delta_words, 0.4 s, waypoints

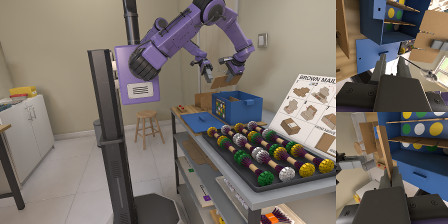R 322 159 1093, -18 75 64, 27 66 -70, 6. L 256 178 1266, 14 70 -70, 14 -72 -68, 26. Base. Camera 407, -2 29 96, 100 7 0

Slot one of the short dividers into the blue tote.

R right 46 down 6 near 16 tipnear 27 ccw 3 tipright 9 close 6 L right 20 down 18 away 30 tipaway 29 tipleft 6 B500500500
